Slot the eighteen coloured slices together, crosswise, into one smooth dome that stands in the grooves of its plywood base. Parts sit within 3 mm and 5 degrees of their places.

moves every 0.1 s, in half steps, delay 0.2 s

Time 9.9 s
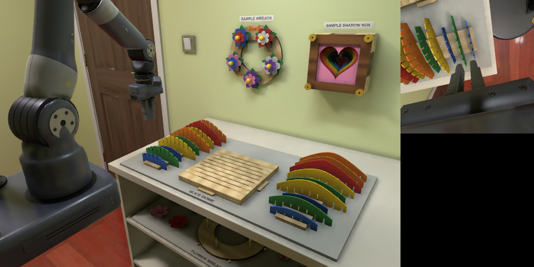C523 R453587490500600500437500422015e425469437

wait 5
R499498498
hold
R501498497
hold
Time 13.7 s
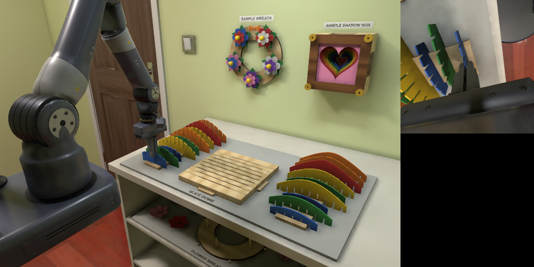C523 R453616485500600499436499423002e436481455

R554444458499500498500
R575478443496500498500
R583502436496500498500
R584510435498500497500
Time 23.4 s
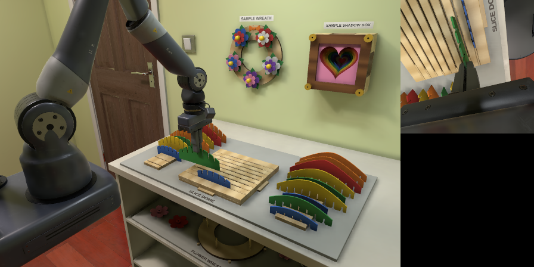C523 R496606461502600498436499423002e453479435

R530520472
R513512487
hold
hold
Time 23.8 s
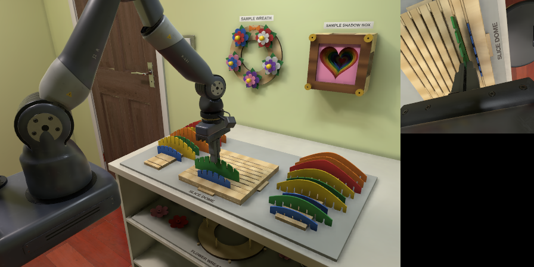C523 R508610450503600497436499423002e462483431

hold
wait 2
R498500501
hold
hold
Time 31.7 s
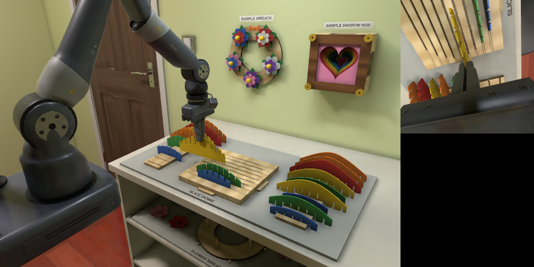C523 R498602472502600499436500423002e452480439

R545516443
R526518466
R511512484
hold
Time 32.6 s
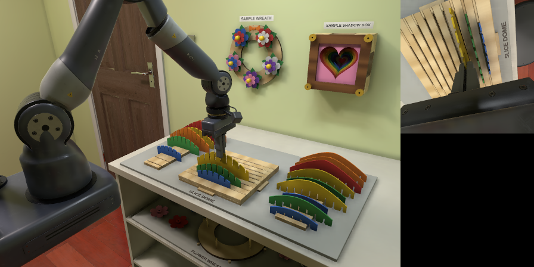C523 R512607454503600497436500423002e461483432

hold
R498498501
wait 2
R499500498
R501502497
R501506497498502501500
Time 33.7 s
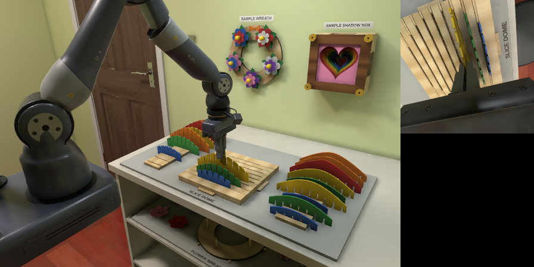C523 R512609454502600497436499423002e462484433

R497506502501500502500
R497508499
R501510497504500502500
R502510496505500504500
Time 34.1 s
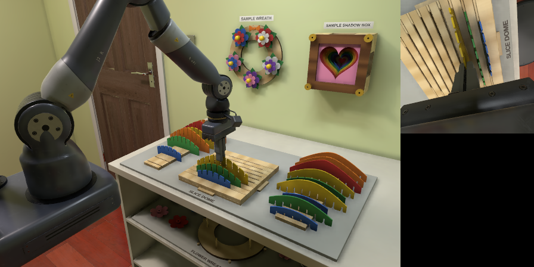C523 R511611454502600497436499423002e464485434

R502508496
R501504497501500502500
R499500498
hold
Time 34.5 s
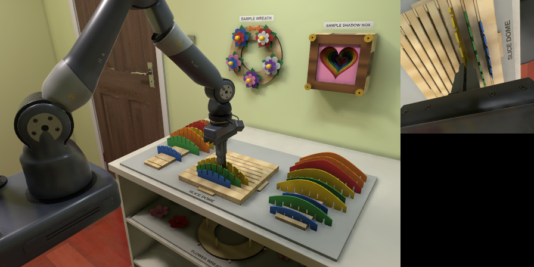C523 R512613454499600499436499423002e465487433

hold
R499500498500500500512
hold
hold
hold
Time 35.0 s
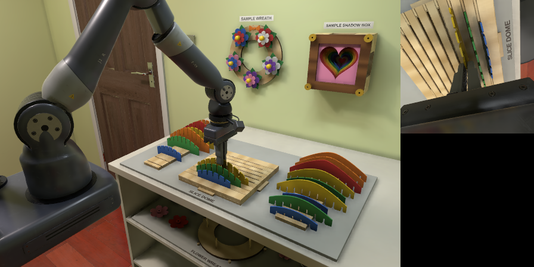C523 R512613454499600499436499423010e466487433

R500496500
R499482498
R497462499
R495436508
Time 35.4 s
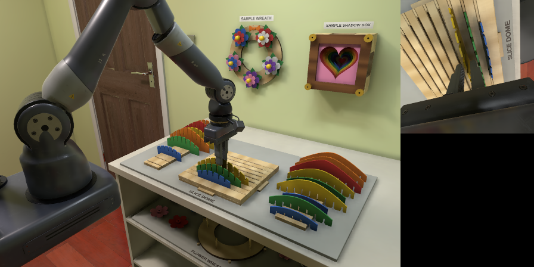C523 R512612454499600499436499423014e466487433

R489418521
R477432547
R467462574
R461488589
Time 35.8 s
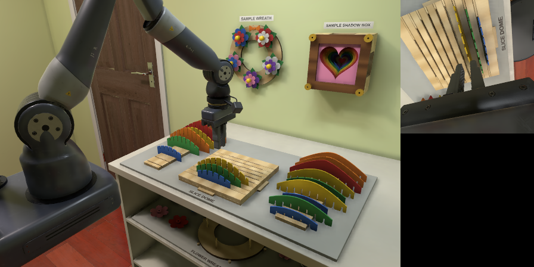C523 R509597459499600499436499423014e456479431

R456504594
R459512595
R460514592
R458514593
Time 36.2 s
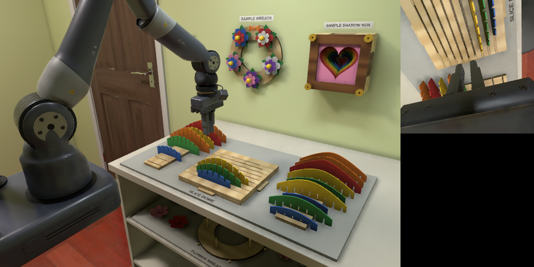C523 R501597480499600499436499423014e452481441

R456516594502498499500
R458514593
R459512590
R459512590
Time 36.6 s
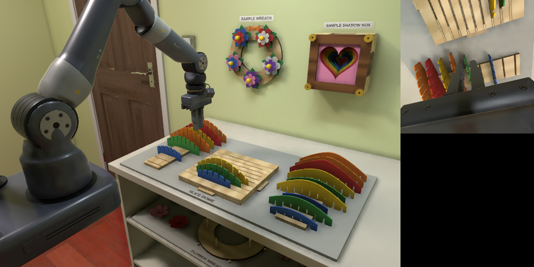C523 R493600498500600499436499423014e450485450

R460514588
R469516568
R481518542
R491512517
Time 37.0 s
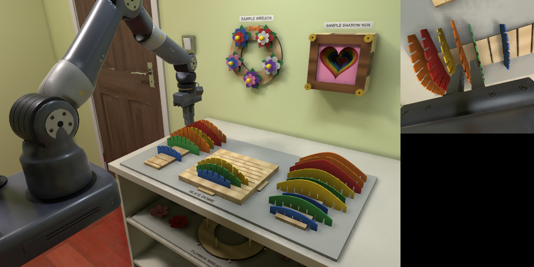C523 R485603518500600499436499423014e447492462

R498504504
hold
hold
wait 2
R500498496
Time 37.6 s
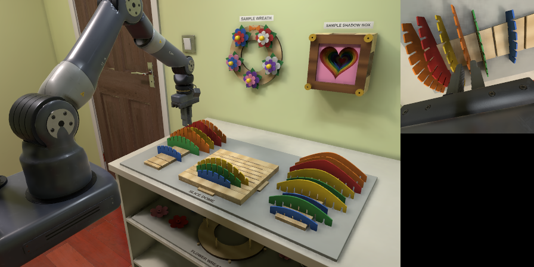C523 R483605522500600499436499423014e447495466

R501498495
hold
hold
hold
R501512497
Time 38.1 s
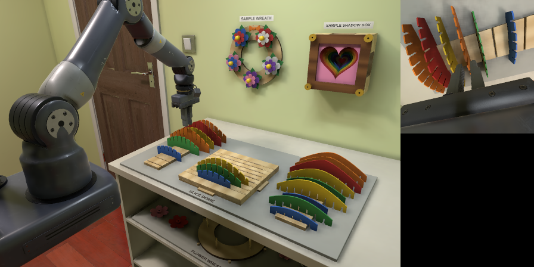C523 R483605522500600499436499423014e447495466

R501524497501502502500
R501530497
R499526498
R499514498
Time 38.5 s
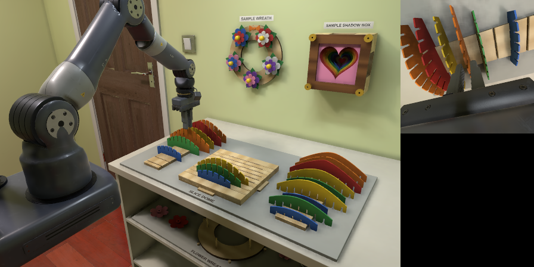C523 R484609522499600499436499423014e448497467

hold
hold
R499498498500500500486
hold
hold
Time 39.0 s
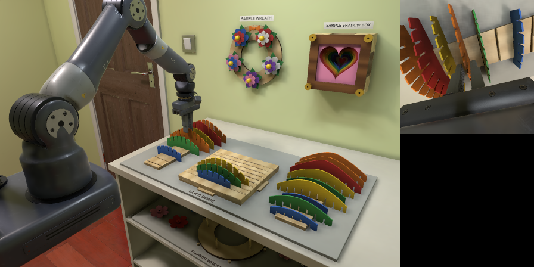C523 R484612522499600499436499423014e449499468

hold
R501486497
R501466497
R504442488
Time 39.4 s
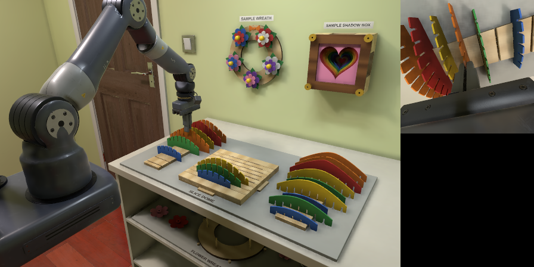C523 R483612522499600499436499423003e448498468

R511420472
R524426451
R538450423499500498500
R546476409
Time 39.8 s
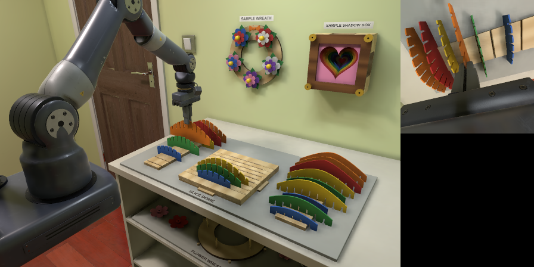C523 R485598518499600500436499423002e447489459

R549488403
R550494402497500499500
R549496403
R547498404499500498500
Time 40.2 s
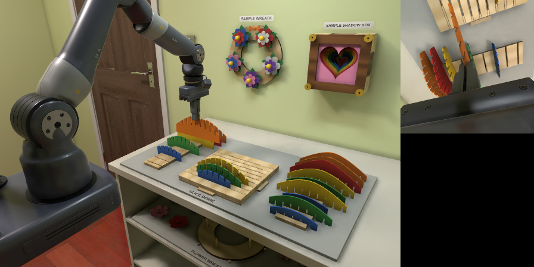C523 R494593501500600500436500423002e449484450

R548496401498500497500
R549498403
R548500405
R543516416
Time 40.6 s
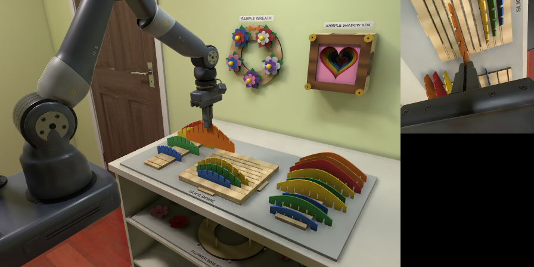C523 R504593479501600498436499423002e452480440

R533538431499500498500
R521548454
R513546478
R503534493
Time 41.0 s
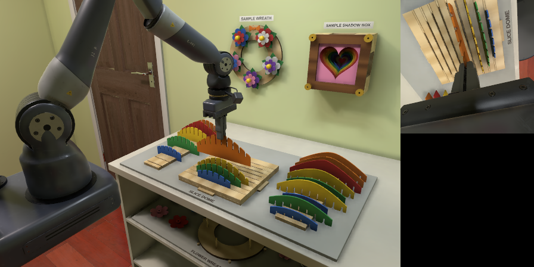C523 R514599460501600498436499423002e460482433

R499514498
hold
R499498498
hold
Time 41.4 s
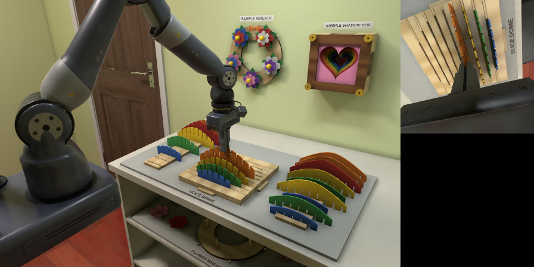C523 R515605458502600498436499423002e462484434

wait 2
R498500501
hold
R498498501
hold
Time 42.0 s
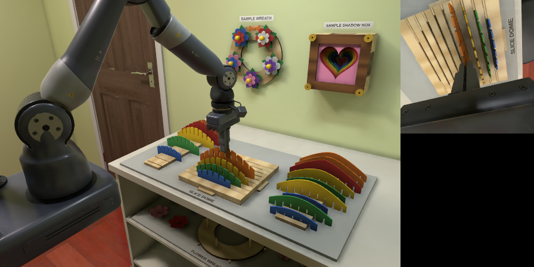C523 R515605458502600498436499423002e462484434

hold
R499500498
R499502498
R499506498499498498500
R499508498
R499510498
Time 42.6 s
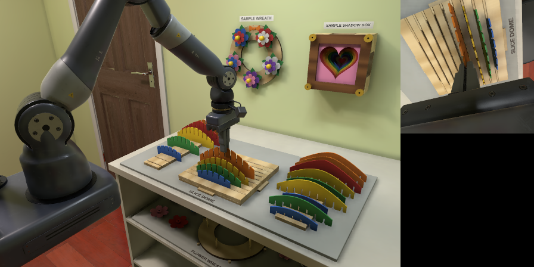C523 R515605458502600498436499423002e462484434

R497508499
R496506500
R497506502501500502500
R499508498
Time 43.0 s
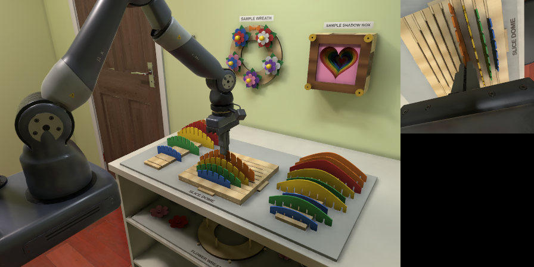C523 R515607459502600497436500423002e463485435

R501510497502500503500
R502508496502500503500
R502508496502500503500
R501504497
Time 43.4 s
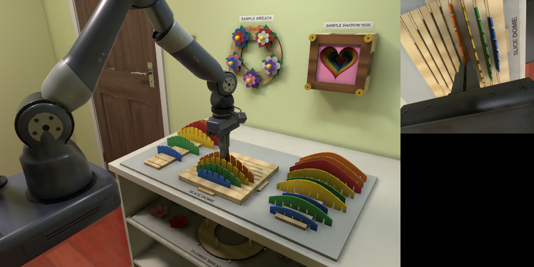C523 R515609458500600498436499423002e464486435

hold
hold
R499500498500500500512
hold
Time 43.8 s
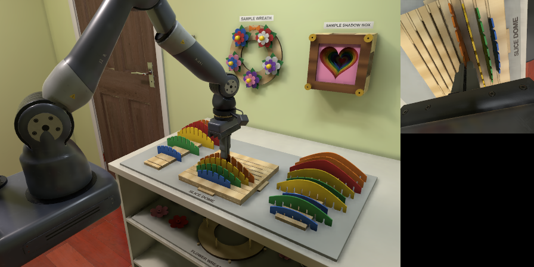C523 R515610458499600499436499423002e466487434

hold
hold
R500486500
R498466501
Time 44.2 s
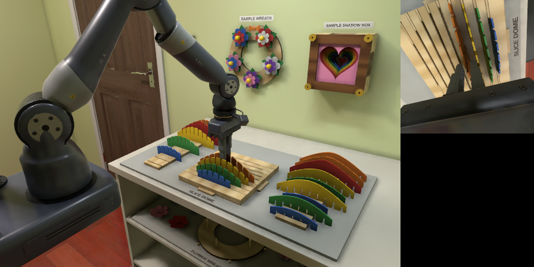C523 R515610458499600499436499423014e466487434

R495442510
R492422529
R484432554
R475466583
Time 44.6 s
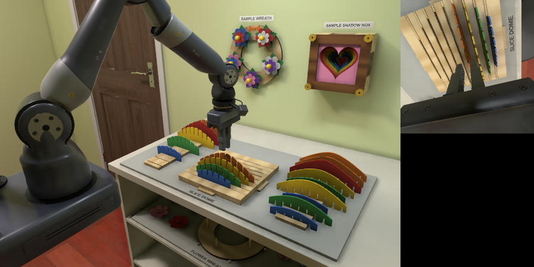C523 R515601460499600499436499423014e462484433

R472494601
R472508604
R471512602
R472512604
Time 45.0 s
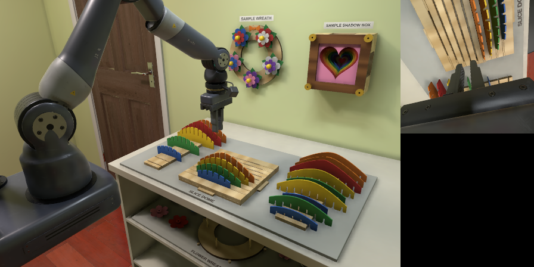C523 R509595482499600499436499423014e456484442

R472512604
R472512601
R472512601
R472512601
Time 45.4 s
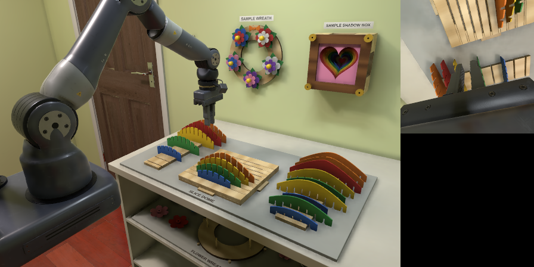C523 R504598502499600499436499423014e456489452

R471512602
R472510601
R477512582
R482518555
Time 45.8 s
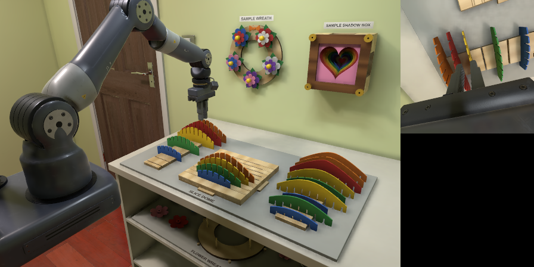C523 R498601525499600498436498423014e454500465

R492514529
R498506508
R500500500
hold
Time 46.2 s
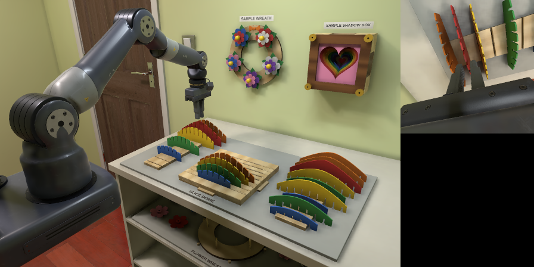C523 R496604537500600499436499423014e453509473

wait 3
R500498496
hold
hold
R501498497
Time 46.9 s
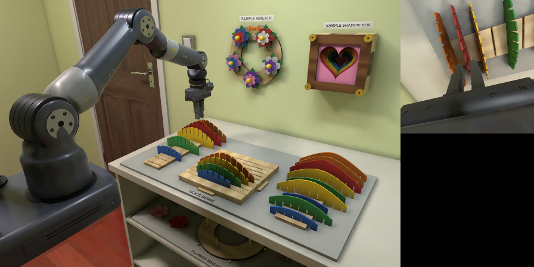C523 R496604536500600499436499423014e453509473

hold
R501500497
R501512497
R502524499502502499500
R502528499
R499526498
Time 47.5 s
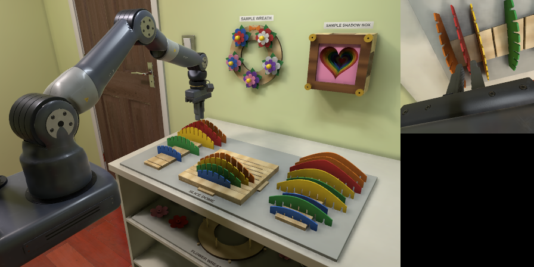C523 R496607536500600499436499423014e454510474

R498514497
hold
R501498497
R501500497501500502486
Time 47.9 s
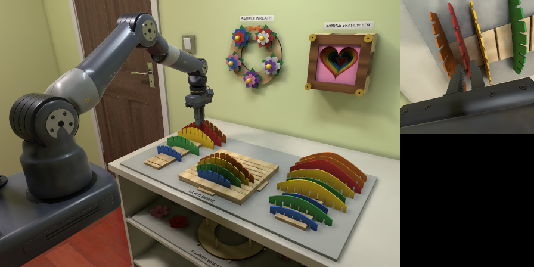C523 R496610536500600500435500424014e454512474

hold
R499498498500500500500
hold
R499494498
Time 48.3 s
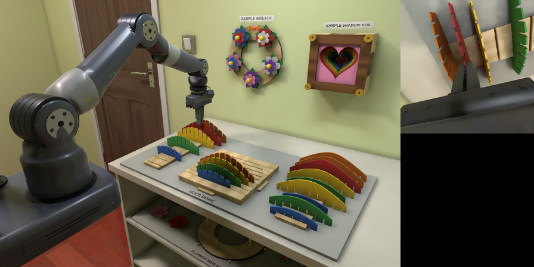C523 R496611536499600500436499424003e454512474

R501478497
R501458497
R501430495
R502412487
